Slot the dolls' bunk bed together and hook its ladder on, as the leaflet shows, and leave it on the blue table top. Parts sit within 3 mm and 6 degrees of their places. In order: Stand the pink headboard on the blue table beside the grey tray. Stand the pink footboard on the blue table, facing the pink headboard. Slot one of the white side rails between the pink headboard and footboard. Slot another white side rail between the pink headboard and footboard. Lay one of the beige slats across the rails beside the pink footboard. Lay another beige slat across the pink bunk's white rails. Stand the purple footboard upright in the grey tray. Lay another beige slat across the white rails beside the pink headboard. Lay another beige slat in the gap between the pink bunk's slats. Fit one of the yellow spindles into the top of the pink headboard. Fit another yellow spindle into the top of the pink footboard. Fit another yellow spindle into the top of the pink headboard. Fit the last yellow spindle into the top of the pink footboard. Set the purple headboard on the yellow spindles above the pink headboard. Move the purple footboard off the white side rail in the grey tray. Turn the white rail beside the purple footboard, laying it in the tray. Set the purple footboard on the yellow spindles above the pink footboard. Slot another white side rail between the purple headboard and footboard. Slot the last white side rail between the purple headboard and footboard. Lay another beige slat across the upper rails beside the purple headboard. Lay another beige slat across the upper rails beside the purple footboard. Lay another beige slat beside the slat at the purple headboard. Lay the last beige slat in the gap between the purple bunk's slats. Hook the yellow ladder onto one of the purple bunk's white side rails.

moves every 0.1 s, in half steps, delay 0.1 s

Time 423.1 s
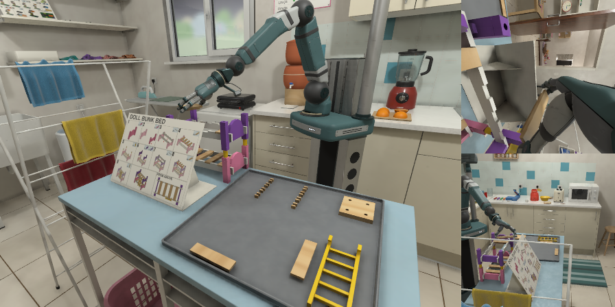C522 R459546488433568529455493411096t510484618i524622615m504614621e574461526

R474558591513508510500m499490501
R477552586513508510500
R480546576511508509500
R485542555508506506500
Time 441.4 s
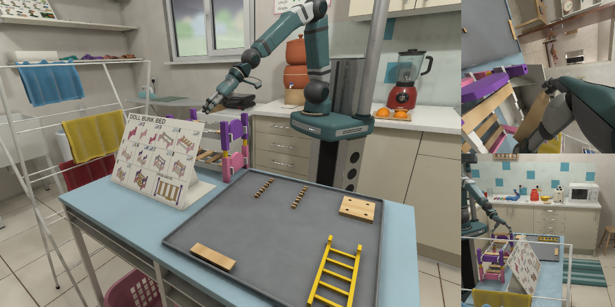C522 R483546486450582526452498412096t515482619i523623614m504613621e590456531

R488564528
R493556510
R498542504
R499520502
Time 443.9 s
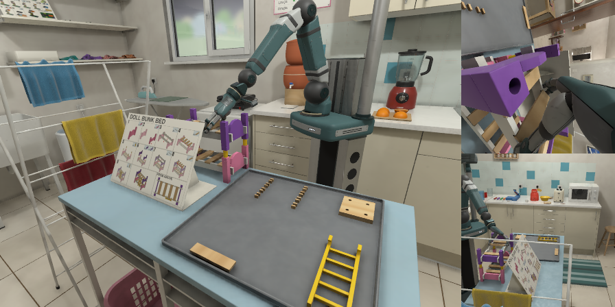C522 R481565492452582531451504413096t514482619i523623614m504613621e578459527

R498510499
R498508499
R500508500
hold
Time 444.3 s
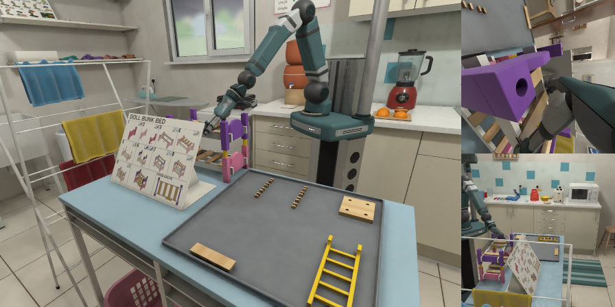C522 R481567492452582531451504413096t514482619i523623614m504613621e576460527

R499502502
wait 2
Rt501503501i500502498m500496501
Rt500501500i500501499m500499500
Rt499499499m500501499
Rt502496498i500502498m500503498
Rt501494497i500505496m500505496
Rt498494497i499500500m500508494
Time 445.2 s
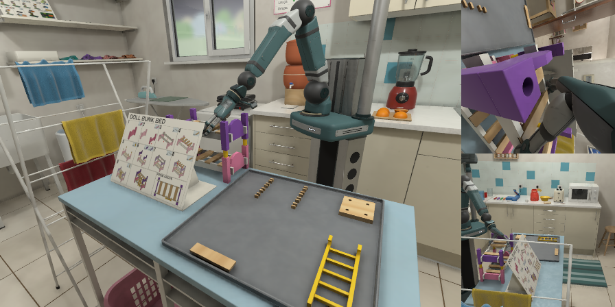C522 R481567492452582531451504413096t515480617i523625612m504616620e576460526

Rt499494497i498497502m500506496
Rt500496498
Rt502497498i499497501
Rt501498499
hold
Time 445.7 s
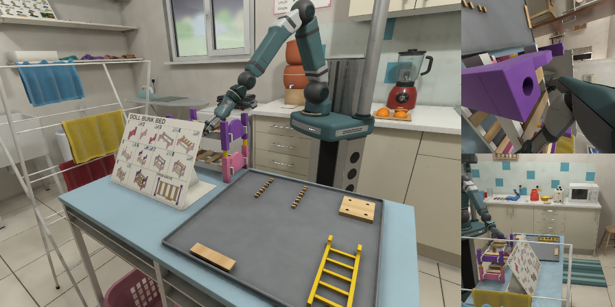C522 R481567492452582531451504413096t515472614i522622613m504623615e576460526

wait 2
R500476500t500505503i500496503m500495503
R501450498
R501432494498500499500i500496503
R497426486t500501500i499499500m501500500
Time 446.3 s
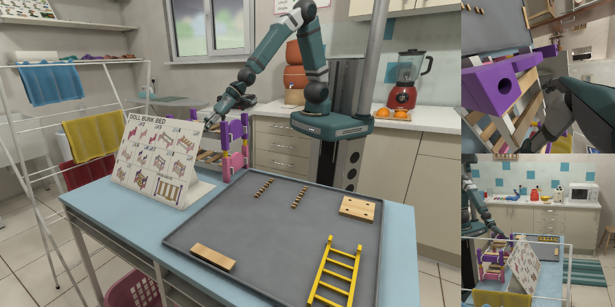C522 R480562492452582531451504413096t515475616i522619615m504619617e579459528

R491434459495498496500t501511504i499493503m500497501
R488444432494496493500t500501500i499500500m500500501
R484456410492496492500t500508503i500494503m500496502
R484468400491496492500t500495498i500503500m500501500
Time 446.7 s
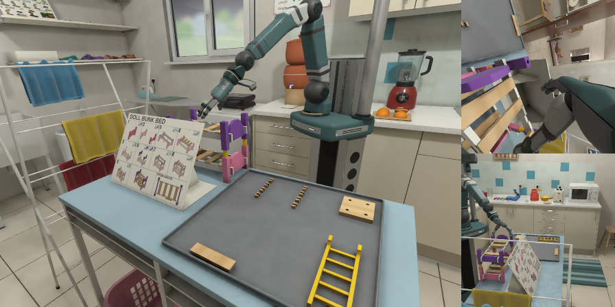C522 R479548483454584527452503412096t515482618i521615618m504617618e584457528

R490482396489496491500
R495494394489498491500t500494498
R500508393489498491500
R504522393489500491500
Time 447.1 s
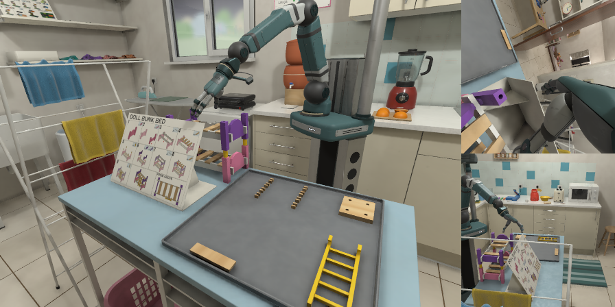C522 R476543458461590519454499411096t515477617i521618617m504617618e574462519

R509532397489500489500
R513540399489500489500
R516546402489502489500
R517550405489502489500
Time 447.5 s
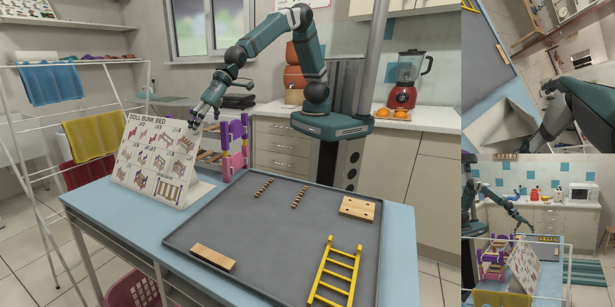C522 R478549439468594513454497411096t515476617i521618617m504618618e568466510

R518554408489502489500
R521560411491502490500
R522562414491504490500
R523564416492504488500
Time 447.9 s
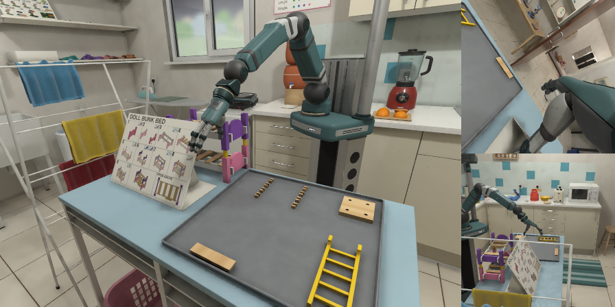C522 R482563416478597507452495412096t515476617i521618618m504618618e561478495

R522566418492504488500
R521568420491504490500
R523568421491504490500
R524568419492506488500
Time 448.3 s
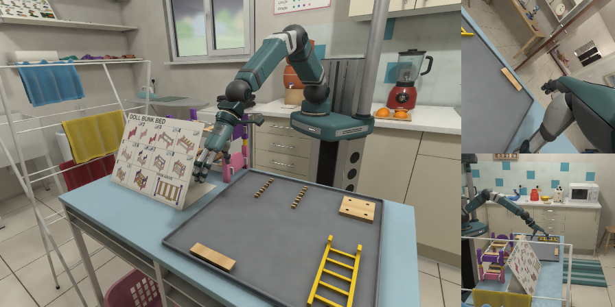C522 R486576401486599503449496414096t515476617i521618618m504618618e557488486

R521568420494506489500
R522568422494506489500
R520568432493506491500
R515566444494504493500
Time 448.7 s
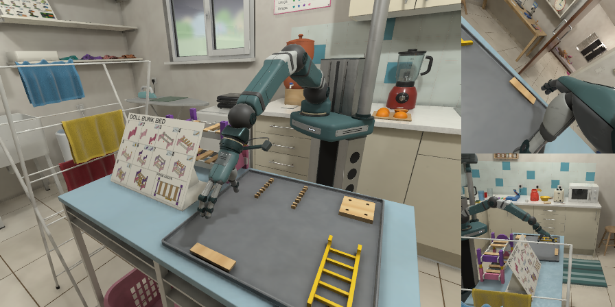C522 R491591383495600500445497417096t515476617i521618618m504618618e555505475

R510554467
R503540488
R501520498
R500508500
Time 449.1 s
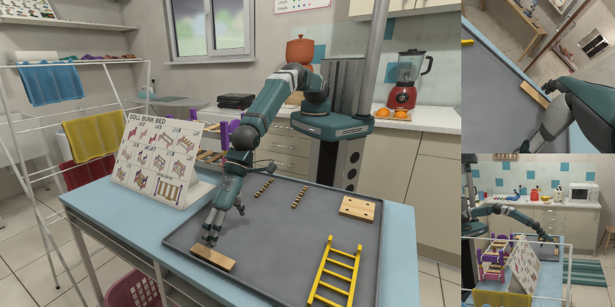C522 R493603375498600498443497418096t515476617i521618618m504618618e554518469

hold
hold
R499512502
R501526503
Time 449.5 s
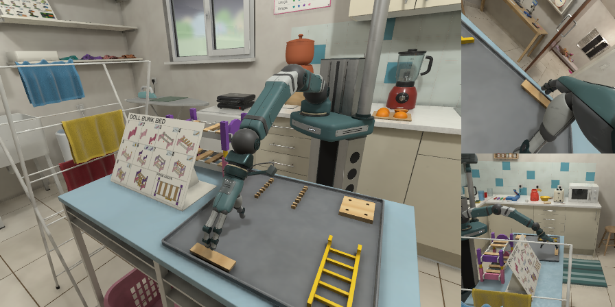C522 R493604375498600498443497418096t515476617i521618618m504618618e554518469

R502526501501502498500
R502518501
R502510505500500500500
R505506509
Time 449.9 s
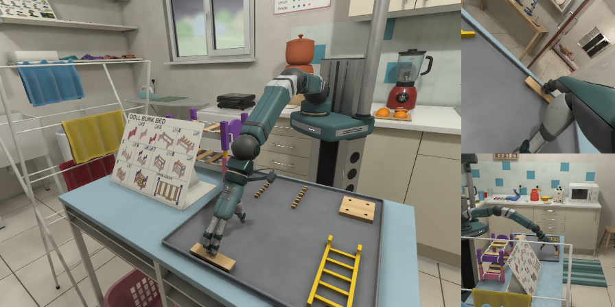C522 R494609375499600498442498418096t515476617i521618618m504618618e554521469

R509502515
R513500521
R519500528
R521500533
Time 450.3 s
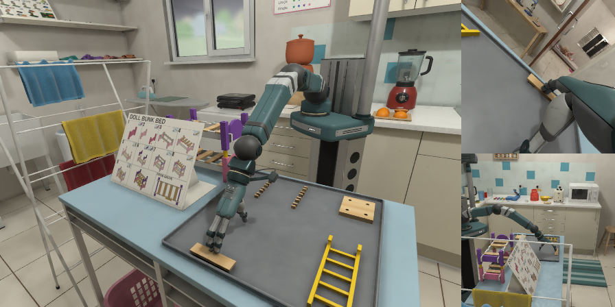C522 R495609378499600498443497418096t515476617i521618618m504619618e554517470

R523500534
R523500534
R523498534
R523498534
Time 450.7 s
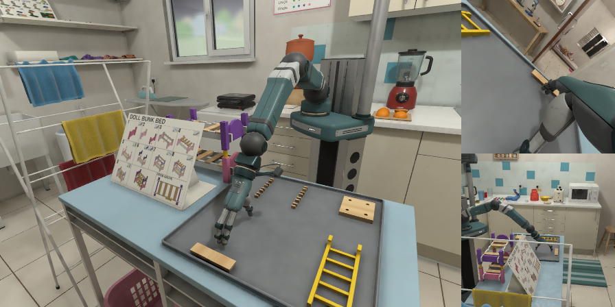C522 R500609385498600497443497418096t515476617i521618618m504618618e556508472

R523500534
R520500530
R513492521
R506486511
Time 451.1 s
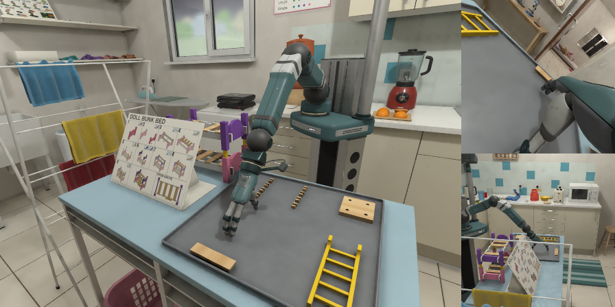C522 R505609392498600497443497418096t515476617i521618618m504618618e558501475

R503478503
R502474501
R500482500
R500494500
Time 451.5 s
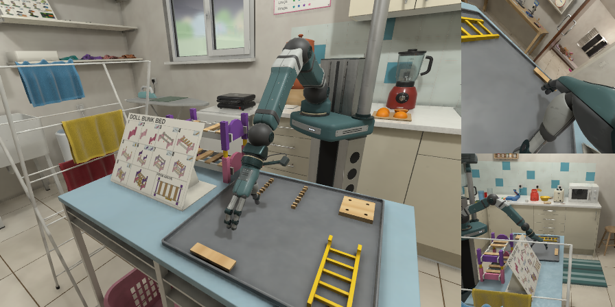C522 R506604394499600498443497418096t515476617i521618618m504618618e559497477

hold
hold
R480502485500502500500
R459504468
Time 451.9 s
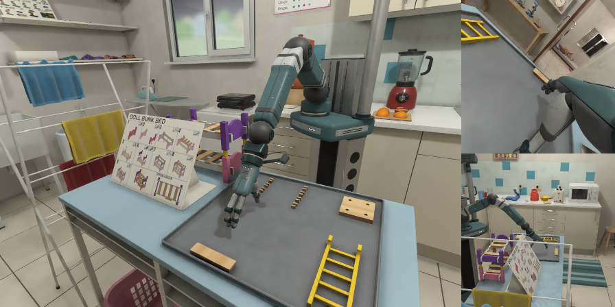C522 R506604393499600498442498418096t515476617i521618618m504618618e559498476

R446506458500502500500
R443504454
R442504452497504501500
R443504454
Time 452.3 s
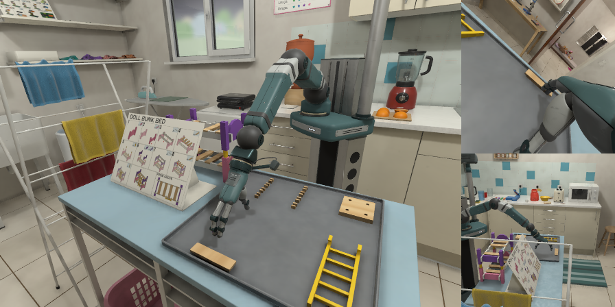C522 R496605385499600499441498419096t515476617i521618618m504618618e555508473

R453504463
R465502474499502502500
R481500488
R493500495
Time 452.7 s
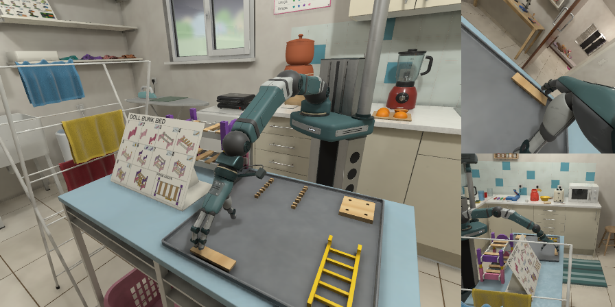C522 R485606377499600498440498420096t515476617i521618618m504618618e550526470

hold
R500500500500500500500
hold
hold
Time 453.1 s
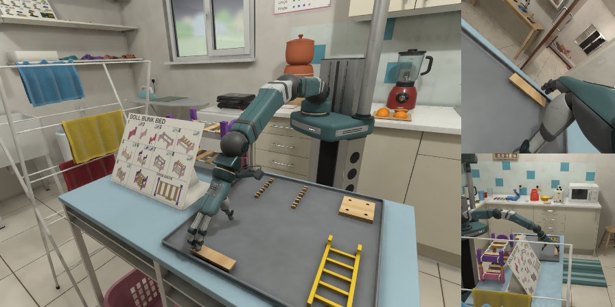C522 R485606376499600498439497420096t515476617i521618618m504618618e550527470

R502510501
R502520501
R500518500
R500510500
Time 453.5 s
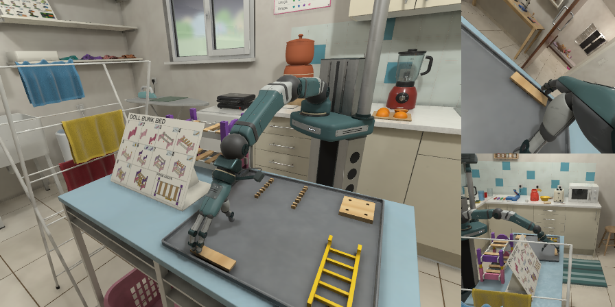C522 R485608376499600498440498420096t515476617i521618618m504618618e550528469

R502504501
R502504501
R501502503
R501502503503500499500
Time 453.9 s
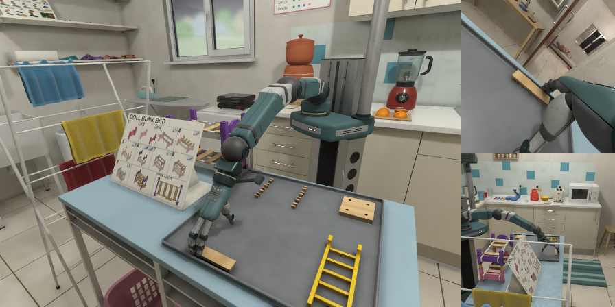C522 R485610376499600498440497420096t515476617i521618618m504618618e550529469

R503502503
R503504503
Ri501499500
hold
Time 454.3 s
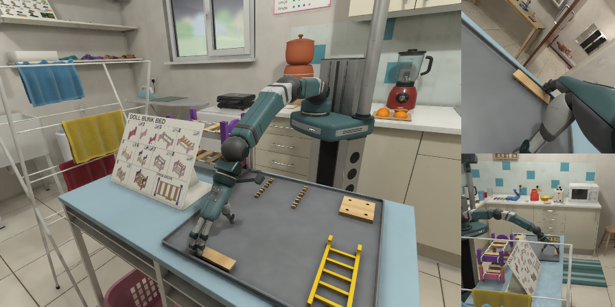C522 R485610377499600498440498420096t515476617i521618617m504620618e550528469

Rm500497502
Ri500499500
R501504503
R503504503m500496501
R504504506
R505504509
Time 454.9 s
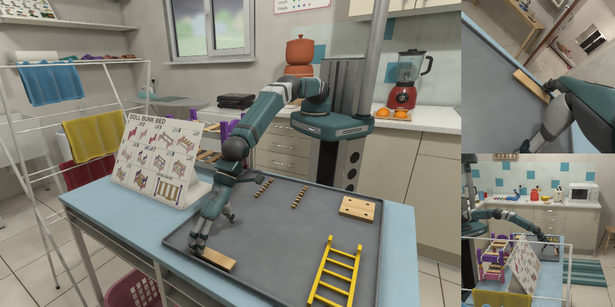C522 R485610377499600498440498420096t515476616i521617617m504619618e550527470

R505504509m500496501
R506504507
R504504506
R504504506
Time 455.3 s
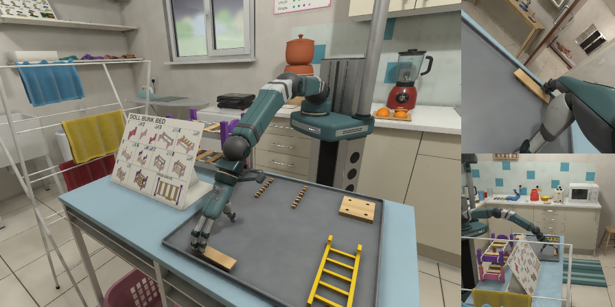C522 R486610378498600498440498420096t515476617i521617617m504618618e551524470

R503504503
hold
Rm500496502
hold
R507504509
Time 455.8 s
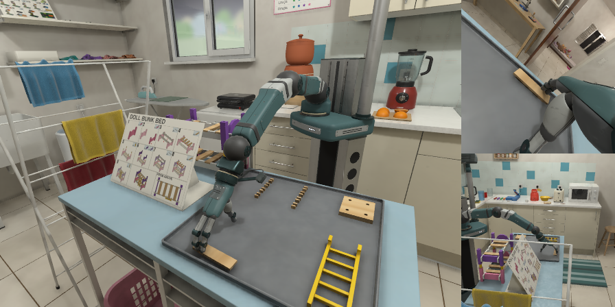C522 R486610379498600498440498420096t515476617i521617617m504618618e551524470

R515504522
R518504525
R518504525
R518504525503500497500
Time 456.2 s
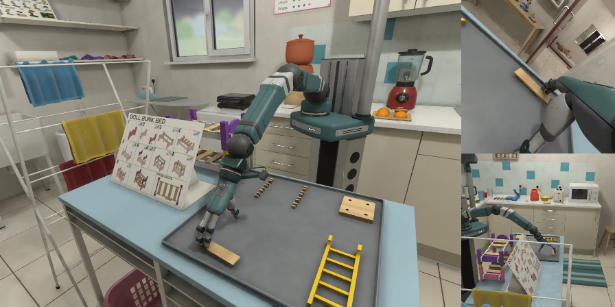C522 R489610383498600498440497420096t515476617i521617617m504618618e551518471

R518504525
R518506525
R518506525
R516506524
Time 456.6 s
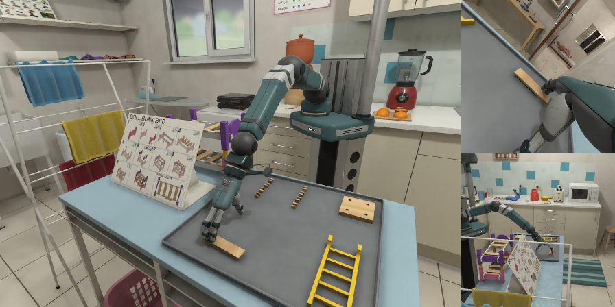C522 R492610388498600498440498420096t515476617i521617617m504618618e553511473

R515504522m499496501
R511504515
hold
hold
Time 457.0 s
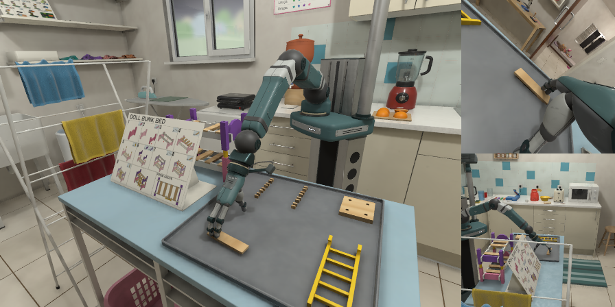C522 R495610391498600499440498420096t515476617i521617617m503618618e554507475

Rm500497502
hold
R498496499503502497500
R494490498504502495500m501497501
R485490494504502495500
